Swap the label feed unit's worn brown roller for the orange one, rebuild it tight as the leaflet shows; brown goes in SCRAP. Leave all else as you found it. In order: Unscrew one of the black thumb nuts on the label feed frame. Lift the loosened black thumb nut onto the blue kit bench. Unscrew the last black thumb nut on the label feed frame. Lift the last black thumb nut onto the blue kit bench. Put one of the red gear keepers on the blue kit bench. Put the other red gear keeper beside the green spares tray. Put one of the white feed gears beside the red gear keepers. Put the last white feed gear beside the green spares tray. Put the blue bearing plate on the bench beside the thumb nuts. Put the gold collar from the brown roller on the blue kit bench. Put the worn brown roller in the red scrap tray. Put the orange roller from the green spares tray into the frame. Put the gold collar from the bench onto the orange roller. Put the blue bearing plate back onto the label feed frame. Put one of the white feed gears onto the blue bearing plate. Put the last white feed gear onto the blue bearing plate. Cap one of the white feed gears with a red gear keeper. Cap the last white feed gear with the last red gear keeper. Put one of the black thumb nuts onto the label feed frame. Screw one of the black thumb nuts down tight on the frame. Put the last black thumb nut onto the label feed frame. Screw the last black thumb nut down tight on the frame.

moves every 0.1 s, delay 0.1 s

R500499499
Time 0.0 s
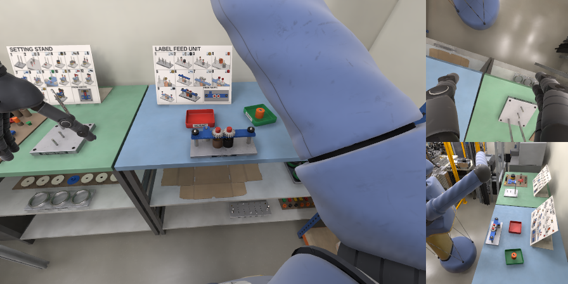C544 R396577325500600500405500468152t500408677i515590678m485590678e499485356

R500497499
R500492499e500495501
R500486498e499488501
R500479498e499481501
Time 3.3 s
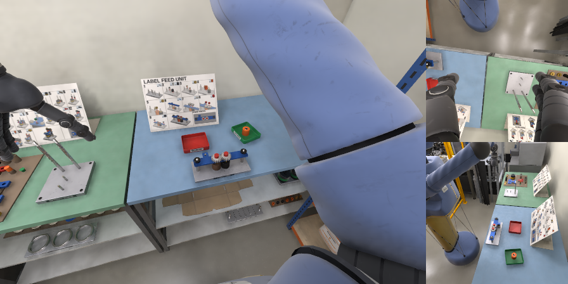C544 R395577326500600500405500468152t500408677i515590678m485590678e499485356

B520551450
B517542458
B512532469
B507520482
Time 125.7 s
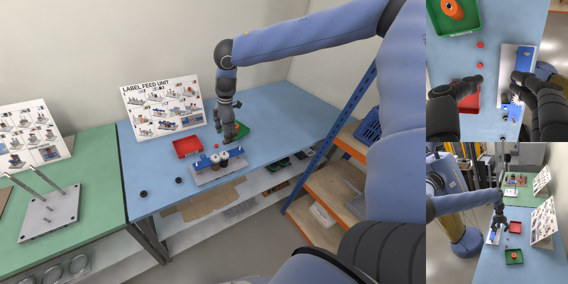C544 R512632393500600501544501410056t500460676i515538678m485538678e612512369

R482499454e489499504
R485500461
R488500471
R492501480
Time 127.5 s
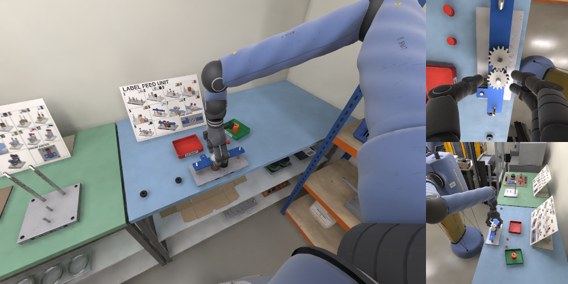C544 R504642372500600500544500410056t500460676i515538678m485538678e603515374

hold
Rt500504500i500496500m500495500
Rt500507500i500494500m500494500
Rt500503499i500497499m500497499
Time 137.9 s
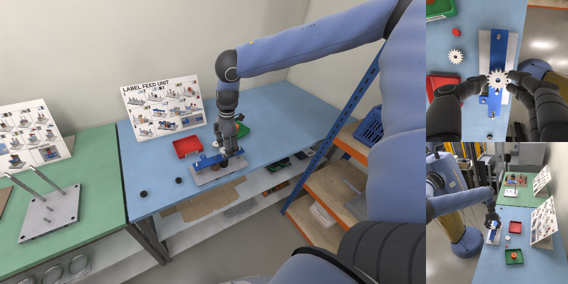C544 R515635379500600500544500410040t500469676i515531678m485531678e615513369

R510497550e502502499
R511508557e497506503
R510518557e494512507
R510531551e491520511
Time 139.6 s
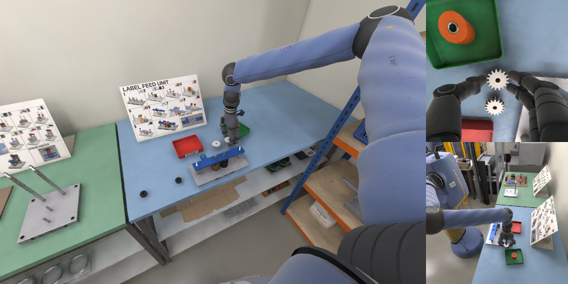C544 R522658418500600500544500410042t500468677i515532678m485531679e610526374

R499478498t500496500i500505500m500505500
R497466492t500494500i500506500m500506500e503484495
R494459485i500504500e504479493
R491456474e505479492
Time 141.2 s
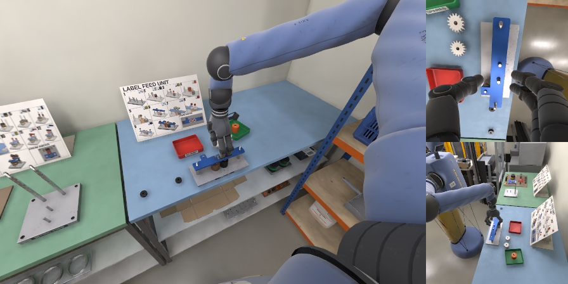C544 R508633375500600501544500410056t500460677i515538678m485539679e609511371

hold
hold
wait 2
R500508499
R500517499
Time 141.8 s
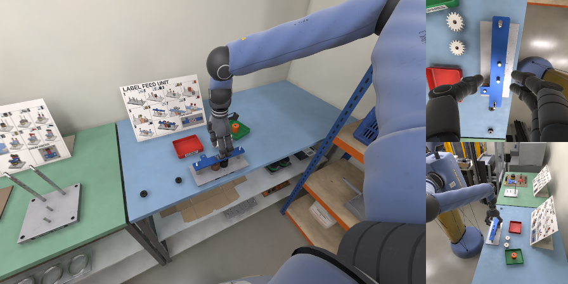C544 R508633375500600500544500410056t500460677i515538678m485539679e609511371

R500522499
R499522499e497513505
R499520498
R499515498
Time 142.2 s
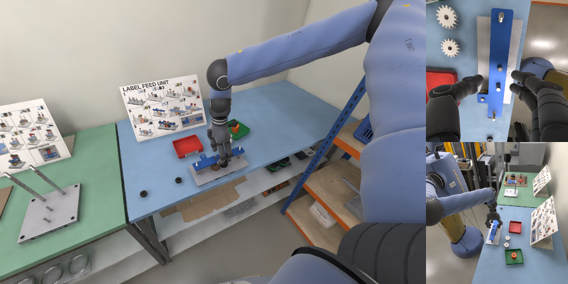C544 R508643375500600500544500410056t500460677i515538678m485539679e607516373

R500507498
hold
hold
hold
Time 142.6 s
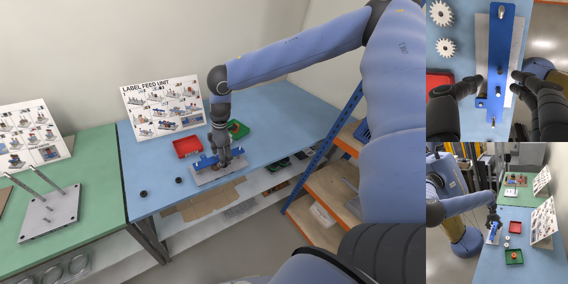C544 R508646374500600500544500410056t500460677i515538678m485539679e607518374

R499499499t500509500i500491500m500491500
Rt500512500i500488500m500487500
R499500499t500512500i500488500
Rt500504499i500497499m500496499
Rt500507498i500495498m500494498
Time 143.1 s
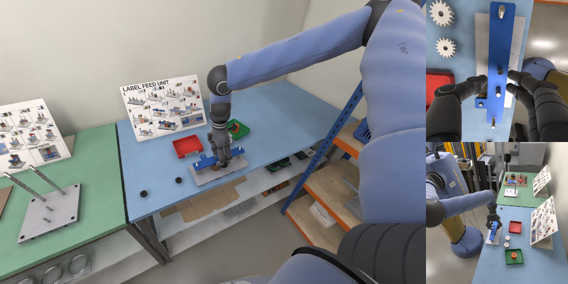C544 R508646375500600500544500410037t500470677i515530679m485529679e607518374

Rt500512496i500491497m500490497
Rt500513496i500490497m500490497
Rt500513496i500489498m500488497
R499499499t500513496
Ri500489497
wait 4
R499493499
R500487499
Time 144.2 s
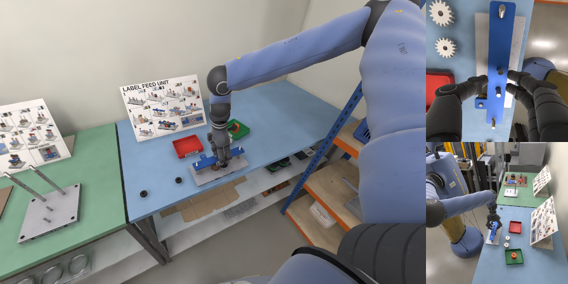C544 R508646375500600500544500410035t500471676i515529678m485528678e607518374

R500483499
R499483498
R499483498
R499485499
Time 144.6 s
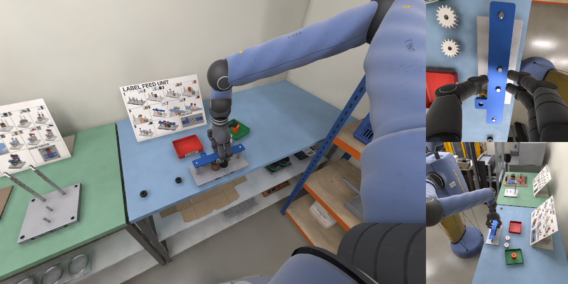C544 R508641375500600500544500410035t500471676i515529678m485528678e608516373

R499489499
Re500498499
hold
hold
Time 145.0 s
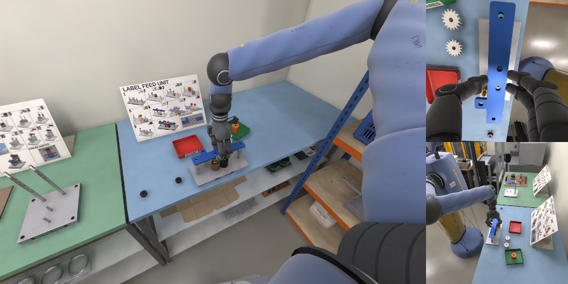C544 R508637375500600500544500410035t500471676i515529678m485528678e609514372

R494489496
R486480493
R471482487e475488506
R457492481e458491512
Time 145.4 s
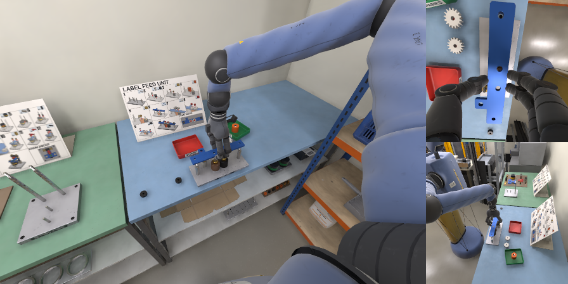C544 R505634373500600500544500410035t500471676i515529678m485528678e606511372

R448498477e447495515
R444498476e445498514
R444498475e443498512
R445499474e442500510
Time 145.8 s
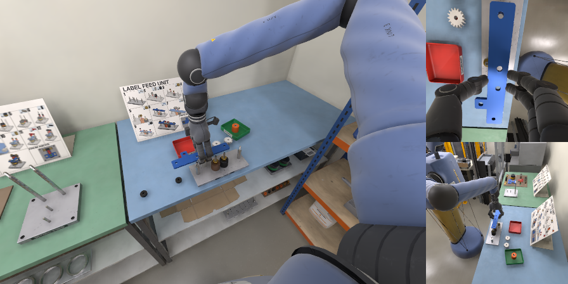C544 R486632365501600500544500410035t500471676i515529678m485528678e585507377

R445500474500501500500e441502508
R444503474e440505506
R445507475e440507503
R448513477
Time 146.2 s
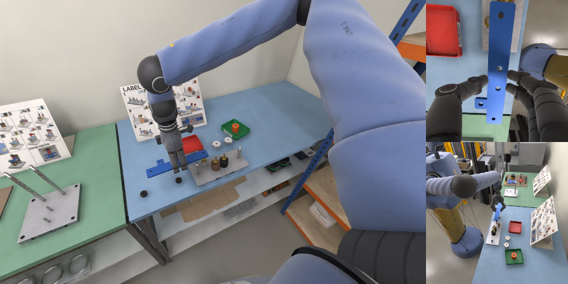C544 R463633355501600500543500410035t500471676i515529678m485528678e558507380

R461529482
R475543488
R488547493e480534507
R495542497
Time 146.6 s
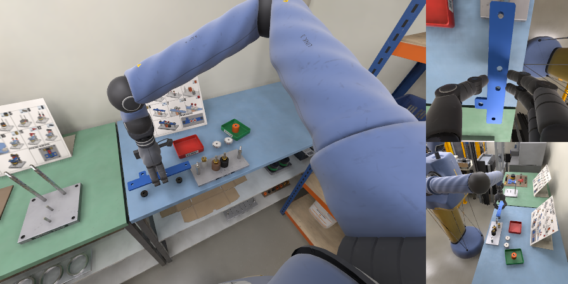C544 R447645347502600500543499410035t500471676i515529678m485528678e538516382

R499531498
R500521498
R500509499
hold
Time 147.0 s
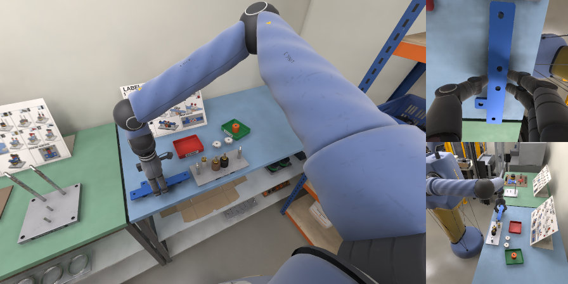C544 R445659346501600500544499410035t500471676i515529678m485528678e533526383

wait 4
R500499499
hold
hold
Rt500507498i500495499m500494499
R500498499t500501500i500499500m500499500
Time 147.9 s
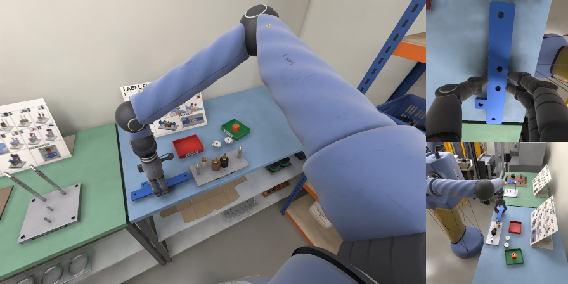C544 R445660347501600500544500410036t500471676i515529678m485529678e534527383

Rt500498500i500502500m500502500
R500496499t500497500i500503500m500503500
R499489499t500497500i500504500m500504500
R499483499t500492500i500507500m500508500
R499487499t500492500i500507500
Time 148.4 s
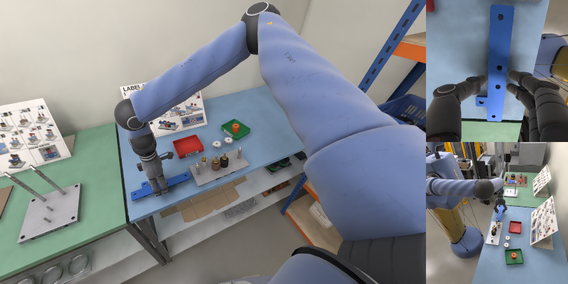C544 R445657347500600500544500410042t500467677i515532678m485532679e534526383

hold
hold
hold
R509491503t500504500i500495500m500495499
